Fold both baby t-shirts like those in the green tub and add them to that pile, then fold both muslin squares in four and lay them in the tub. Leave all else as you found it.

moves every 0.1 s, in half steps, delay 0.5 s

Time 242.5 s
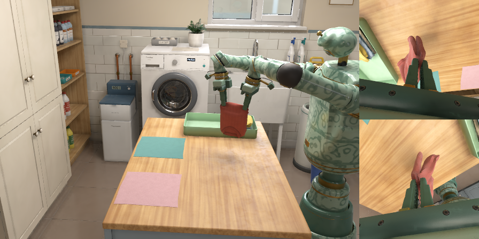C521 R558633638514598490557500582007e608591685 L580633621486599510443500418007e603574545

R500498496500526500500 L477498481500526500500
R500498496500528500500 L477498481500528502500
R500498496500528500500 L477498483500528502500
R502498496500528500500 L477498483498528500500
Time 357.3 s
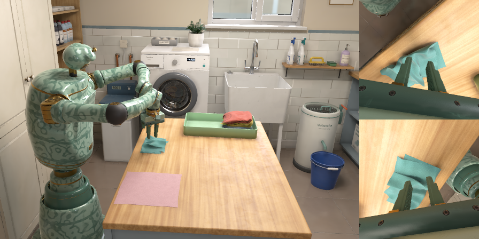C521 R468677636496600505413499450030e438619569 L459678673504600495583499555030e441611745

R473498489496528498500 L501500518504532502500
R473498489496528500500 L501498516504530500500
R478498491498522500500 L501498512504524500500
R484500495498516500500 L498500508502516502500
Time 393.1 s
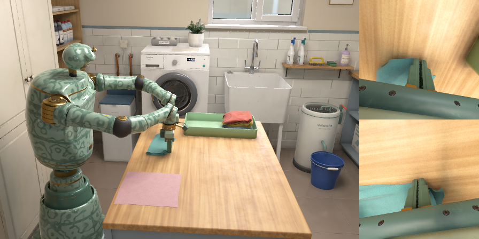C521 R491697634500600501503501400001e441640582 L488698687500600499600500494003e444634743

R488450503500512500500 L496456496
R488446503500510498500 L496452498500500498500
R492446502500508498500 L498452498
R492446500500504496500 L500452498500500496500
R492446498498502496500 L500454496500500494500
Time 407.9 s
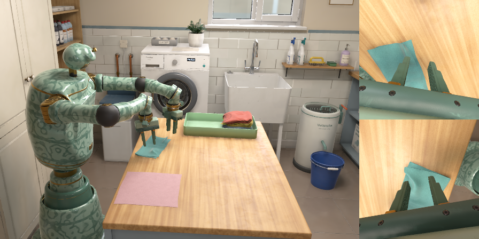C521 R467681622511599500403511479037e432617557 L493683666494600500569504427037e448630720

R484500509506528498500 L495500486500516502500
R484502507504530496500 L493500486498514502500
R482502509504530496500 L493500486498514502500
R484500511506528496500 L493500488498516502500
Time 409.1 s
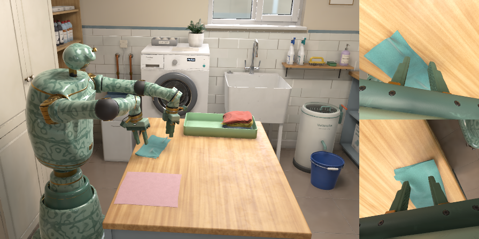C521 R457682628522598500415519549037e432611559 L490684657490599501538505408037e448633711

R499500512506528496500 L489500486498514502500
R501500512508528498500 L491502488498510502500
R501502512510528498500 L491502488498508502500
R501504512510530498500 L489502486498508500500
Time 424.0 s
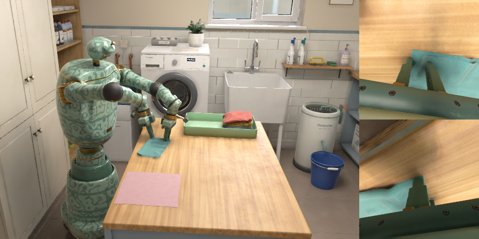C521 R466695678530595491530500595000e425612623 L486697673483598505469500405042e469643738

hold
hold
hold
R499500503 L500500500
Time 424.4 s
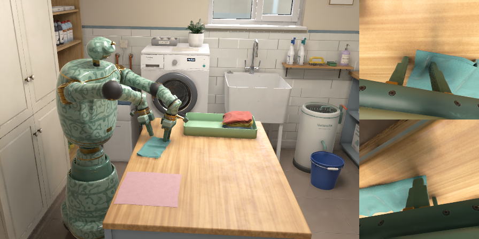C521 R465693678530595491530500595000e425611622 L486697673483598505469500405042e469643738

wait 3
R498496501500500500540 L500492500
R498492501500500500540 L502482499
R496490501500500500529 L502476499
R496490501 L502476499
L502484499
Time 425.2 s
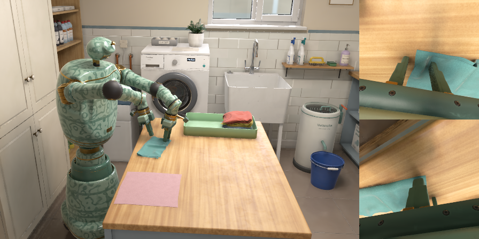C521 R465693679530595491530500595000e425611623 L486697673483598505469500405042e469643738

hold
hold
L496502500499500496500
L492502496498500494500
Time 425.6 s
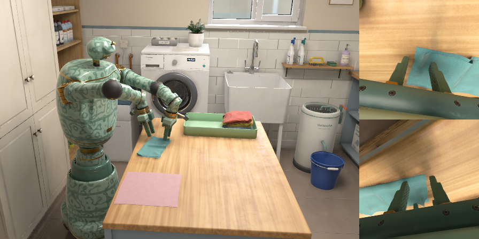C521 R465691679530595491530500595042e425610622 L487693673483598505470500405042e469640737

L492506496495498491500
L492508495494498489500
L494510496493500488500
L495512498493500488500
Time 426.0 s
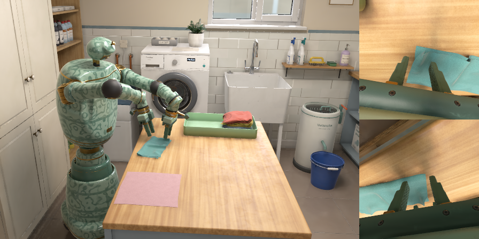C521 R465691679530595491530500595042e424610622 L487693673484599505469500405042e470640738

L493514498494500489500
L496516500495500491500
L498514501
L498510501499500498500
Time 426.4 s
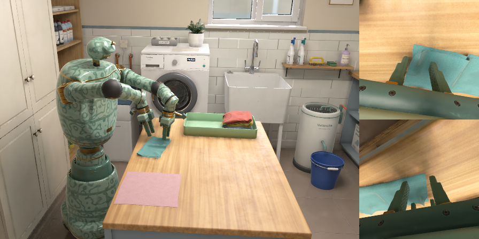C521 R465691679530595491530500595042e424610622 L485694672492600500470498405042e471642741

hold
L500504500
hold
hold
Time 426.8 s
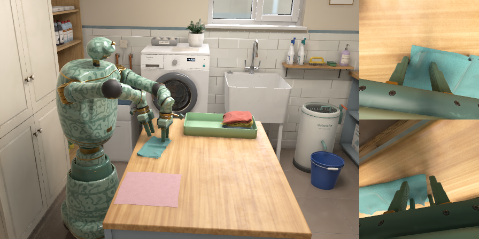C521 R465691679530595491530500595042e424610622 L484698671498600497470496405042e472645744

L500504500500500500493
hold
hold
L498504501
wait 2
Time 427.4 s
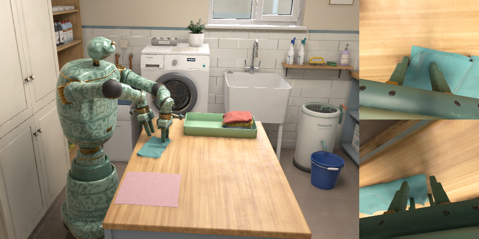C521 R465691679530595491530500595042e425610622 L484698671499600497470497405035e472645744

L498504501500500500493
hold
hold
hold
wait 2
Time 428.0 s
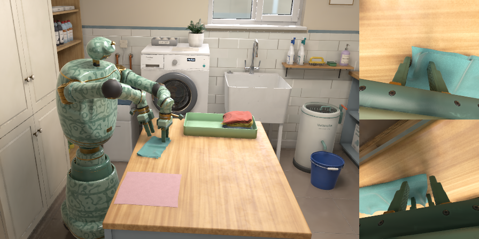C521 R465691679530595491530500595042e425610622 L484698671499600497470497405035e472646744

L498504501501500502490
hold
hold
hold
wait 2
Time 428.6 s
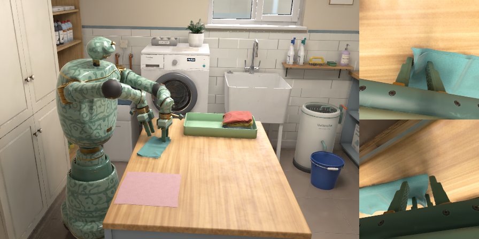C521 R465691679530595491530500595042e425610622 L484698671499600496470496405018e472646744

L501504502502500499491
L501504502502500499491
L499506503502500499495
L499506503503500501495
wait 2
L500506500500502500500
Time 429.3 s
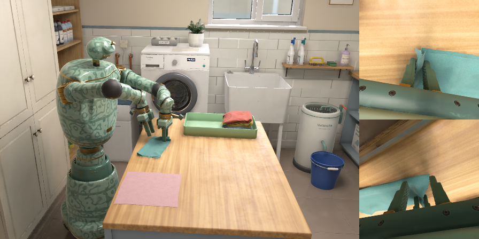C521 R465691679530595491530500595042e424610622 L484698671499600496470496405010e472646744

L500506500500502500490
hold
hold
hold
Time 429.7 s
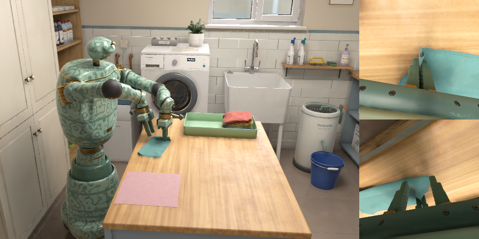C521 R465691679530595491530500595042e425610622 L484698671499600497470497405004e472645744

hold
L499502503
L499500503
hold
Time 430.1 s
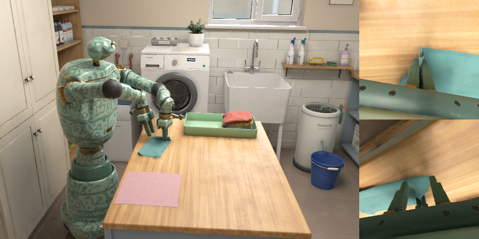C521 R465691679530595491530500595042e425610623 L484698671499600497469496405004e472646744

hold
R500498500500502500500 L500498500501500504500
L500498500504500509500
R503500501499504503500 L500496500508500514500
R505500502499506503500 L500494500510500515500
R505500502499506503500 L500496500509500518500
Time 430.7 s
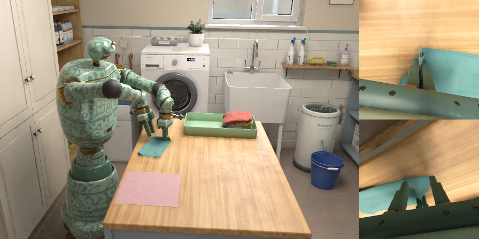C521 R465691679530595491530500595042e424610622 L484698671499600497469497405004e472645744

R505502502499504503500 L498496501508500516500
R510506503499504503500 L498498501506500511500
R512510504499502503500
R511516507 L500500500501500502500
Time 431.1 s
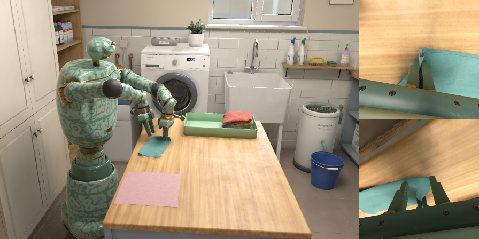C521 R466691679528595489533501594042e425609624 L484697671489599502470499405004e470644739

R510520505499500503500
R506518500
R502514499
R502506499
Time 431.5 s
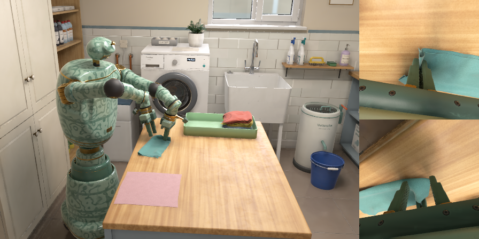C521 R468693679526596488535502593042e427610626 L484697671481598506470500405004e467642735

hold
L500500500
hold
hold
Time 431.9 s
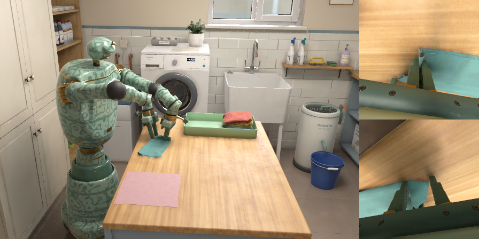C521 R469696680525596487535503593041e428613628 L484697671480598506470500405004e467642734

R500504500499500498494
hold
R500504500500500500497
hold
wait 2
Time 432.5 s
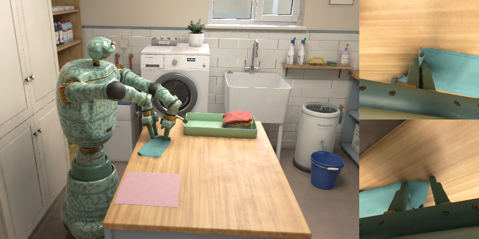C521 R470696680525596488535503594039e428613627 L484697671480598506470500405004e467642734

R500504500500502500493
hold
R500504500
hold
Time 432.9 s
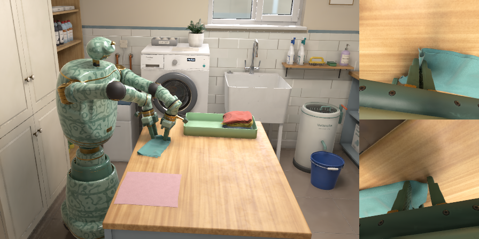C521 R470696680525596487535503594033e428613627 L484697671480598506470500405004e467642734

hold
hold
R500504500500500500490
hold
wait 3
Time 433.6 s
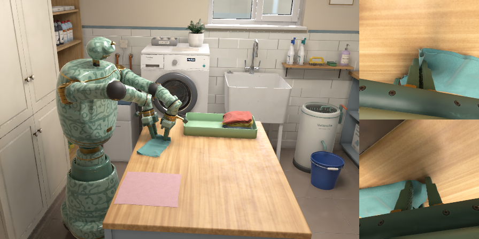C521 R470696680525596487536503593026e428613628 L484697671480598506470500405004e467642734

hold
R500504500502500499492
R500504500502500499492
hold
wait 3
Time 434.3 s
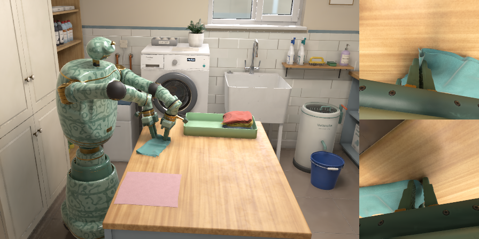C521 R470696680525596487536504593016e428613628 L484697671480598506470500405004e467642734

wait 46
R498500501
R498496501
R500496500
R500498500500500500495
hold
hold
hold
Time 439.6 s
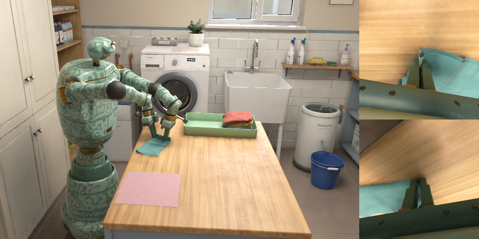C521 R470696680525596487536503593007e428613627 L484697671480598506470500405004e467642734

hold
R495494498503500501500 L498490501500504500500
R491484493503502501500 L498478501499510498500
R489470487504506500500 L498466501499512496500
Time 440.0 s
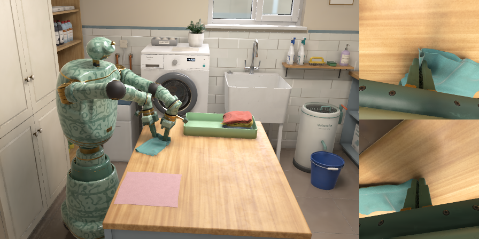C521 R470695680525596487536503593003e428612627 L484697671480598506470500405004e467642734

R486460486505506502500 L497458499499512496500
R487454488503498503500 L497454497499504498500
R488454485501492502500 L494454496499494498500
R488456485501488502500 L494454496501490497500
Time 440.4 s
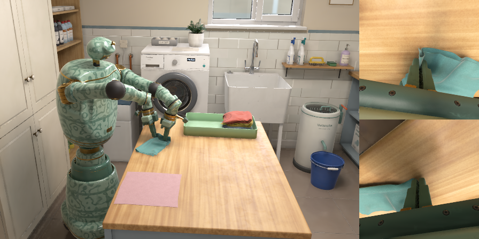C521 R469694679525596488536502593003e427611626 L484695671481598507467500406004e467641734

R489456489501488502500 L494454496501490497500
R490464491499492503500 L493464494499490498500
R493474494498494501500 L496476495499492498500
R497486499500496500500 L497486499
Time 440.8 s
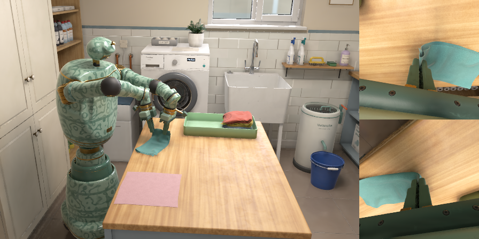C521 R466684676524597491536500593003e422605621 L484685671483598506464500407004e469636735

hold
L500500500
hold
hold
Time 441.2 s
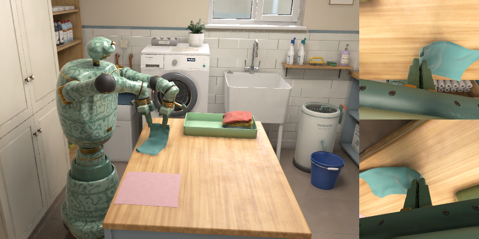C521 R465676673524597493529500596003e418601618 L483677669485599505471500404004e469631735

R498500501
hold
hold
R497490497500496500500 L498488501500496500500
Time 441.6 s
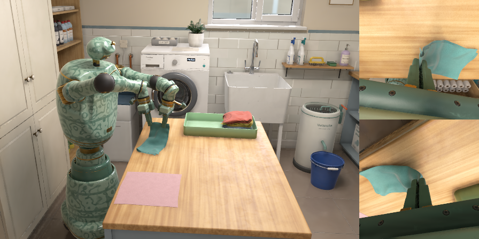C521 R465676673524597493529500596003e418601617 L483677669485599505471500404004e469631735

R495474493500492500500 L498472501499492498500
R494454489500486500500 L496454501499486498500
R492438486498478501500 L494438502500480500500
R492434486498476501500 L495434504500476500500
R495440487500476500500 L497438503499476498500
R499448492498476501500 L498448505500476500500
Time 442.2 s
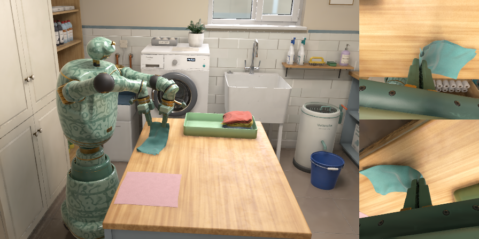C521 R464673673524597494526500597003e416600616 L483674669485599504474500403004e469629735

R500454494496474501500 L498454505498474501500
R501460497496474501500 L499460509496474500500
R502462499496474500500 L500462513496472500500
R502464499496474500500 L499464513496472501500
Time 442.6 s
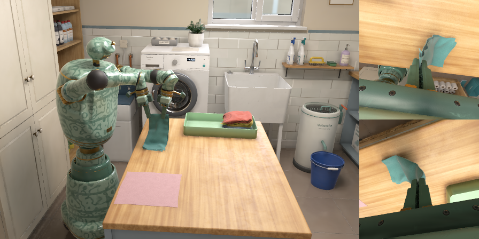C521 R463660670525597498509500600003e409596612 L482660670486599501491500400004e470620737

R504466499496474500500 L497466516496474501500
R506470498496474500500 L500468517496474501500e508474533
R506472498496474500500 L501472519496474501500e507472536
R506474498496474500500 L501472521496474500500e508476538
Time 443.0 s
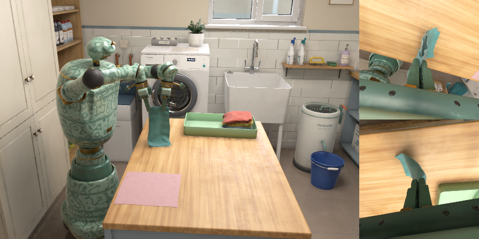C521 R463650669524597500489502599003e407594611 L482651671487599496512497401004e471614741

R506472500496474500500 L500472522496472500500e508480533
R506474500496476500500 L499472520496472501500
R506474500495476498500 L501472519496474500500
R507474502495474498500 L500474517497474499500
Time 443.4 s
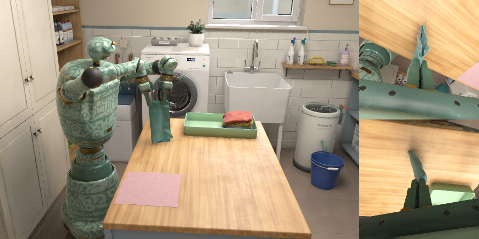C521 R464644668524597502469506595003e406593610 L482645675488599490531494405004e473608748

R508474504495474498500 L500474517497474497500
R510474503496474495500 L501474519494474496500
R512474504496474495500 L501474519494474496500
R512476504496476495500 L500476517497474497500
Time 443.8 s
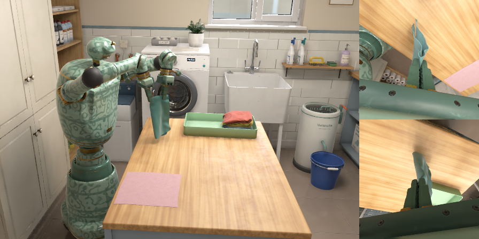C521 R466637668525597504449509586003e407593611 L483638680492598484552491415004e475604756

R513476506494476496500 L503476518497474497500
R515478507494476496500 L503476518497474497500
R516478509496474495500 L503476518496474495500
R516478509496474495500 L501476519496474495500
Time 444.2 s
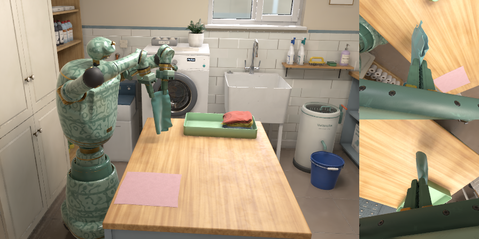C521 R469632668526596506435513575003e408593612 L483633683498598480566486426004e475599763

R518478508496476495500 L503478518495474498500
R519478510496476495500 L503478518495474498500
R519480510496474495500 L503480520496474495500
R516484509496478495500 L502482516496476495500
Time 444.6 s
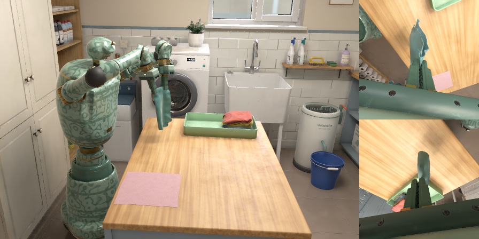C521 R472627670528596508422517561003e410594614 L484628687505597477579482442004e473594768

R514486508496484495500 L500486513497482499500
R508492505497490497500 L499492509500490500500
L500498504499496498500
hold
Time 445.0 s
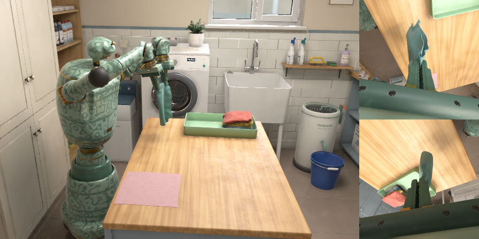C521 R476623672529595510413522544003e413594617 L485623691513596475589478459004e471590774

hold
hold
hold
hold
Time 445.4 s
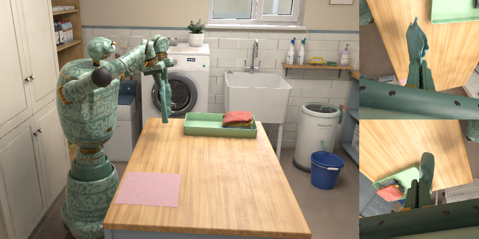C521 R479621673530595511410524536003e415594619 L485622693516596475592476468004e470588776

hold
hold
hold
hold
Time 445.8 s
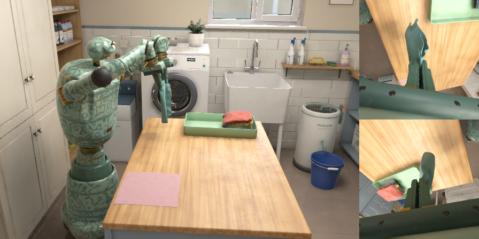C521 R479621673530595511410524537003e415594618 L485622693516595475592476468004e471588776

hold
B501500501
B503501504
B506501508
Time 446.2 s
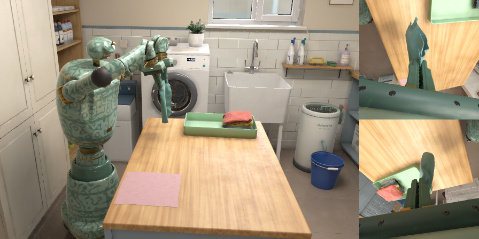C521 R479621673530595511410524537003e415594618 L485622693516595475592476468004e471588776

B509501513
B512502518
B516502522
B518502524
B519503527
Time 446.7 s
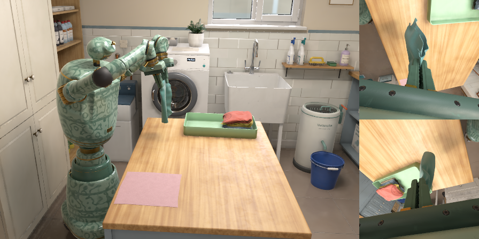C521 R480621674530595511410524536003e418594619 L487622694517595476592476469004e471588777

L498498501 B520503529
B522503530
B522503530
B521503530
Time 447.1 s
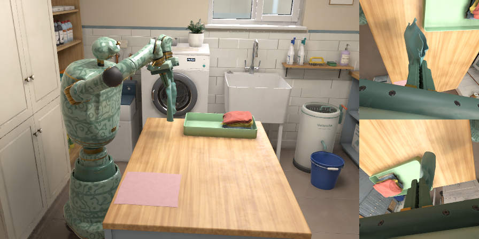C521 R492621681529595513407524529003e431594621 L497622702519595477594476476004e474588783

B520502528
B518502525
B516502522
B514502519
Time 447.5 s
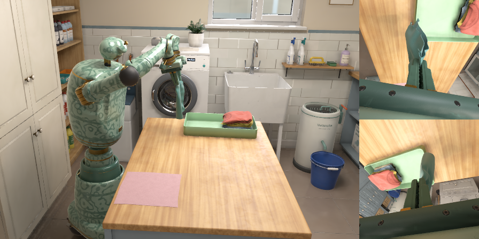C521 R504621690528595516405524521003e450594626 L506622711520595478596476484004e478588791

B511501515
B507501511
B504501506
hold
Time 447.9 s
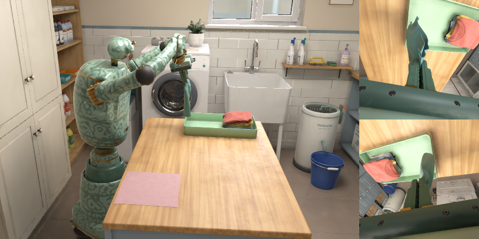C521 R515621701526595518404524513003e466594632 L516622722522595480597476492004e481588798

hold
hold
hold
hold
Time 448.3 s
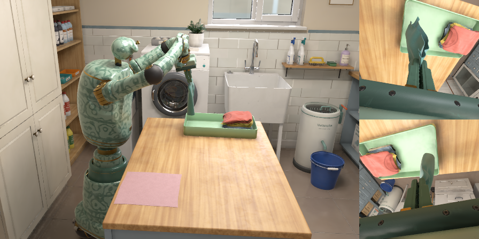C521 R518621705526595519404524510003e472594635 L519622726523595481597476494004e482588801

hold
hold
hold
hold
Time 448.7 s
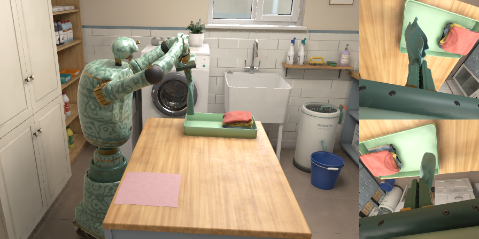C521 R518621705526595519404524510003e473594635 L519622726523595481597476495004e482588801

hold
hold
hold
hold
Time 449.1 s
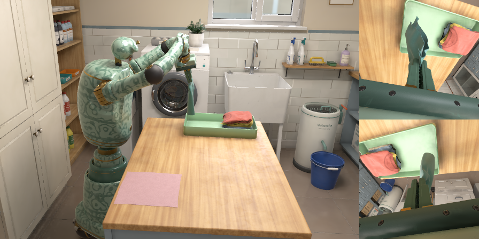C521 R518621705526595519404524510003e473594635 L519622726523595481597476494004e482588801

hold
hold
hold
hold
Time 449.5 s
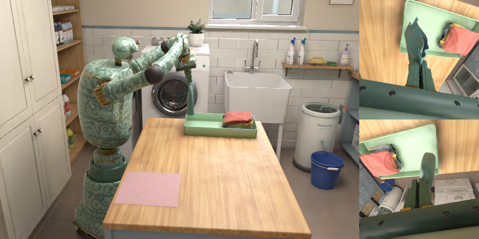C521 R518621705526595519404524510003e473594635 L519622726523595481597476494004e482588801

R498508498 L500508500
R500520498 L500520498
R504534496 L504532498
R504540496 L506542498500498500500
R506542496 L508544497
R508542495 L510542497
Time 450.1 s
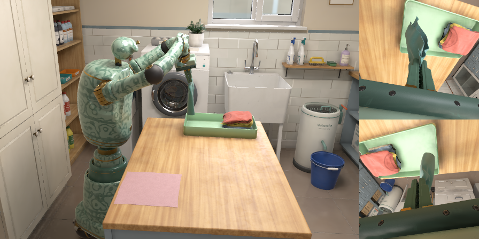C521 R518622705526595519404524510003e473595634 L519623726523595481597476494004e482588802

R512544495500498502500 L514540499
R516542497 L516540499500500502500
R520538498500500502500 L520540498
R522538496 L524538496
